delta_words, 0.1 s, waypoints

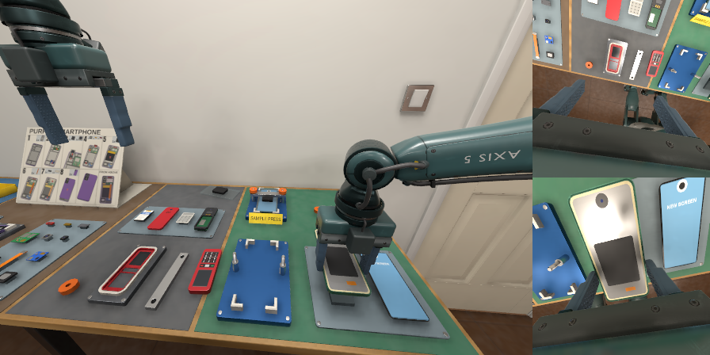R 147 300 240, 0 100 0, 100 0 -9, 74. L -287 64 291, 0 100 0, 100 0 -8, 110. Base. Camera 1208, 0 43 90, 100 0 0

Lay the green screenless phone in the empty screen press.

R left 39 up 10 away 4 tipaway 0 close 10 L down 1 tipaway 0 B499500500
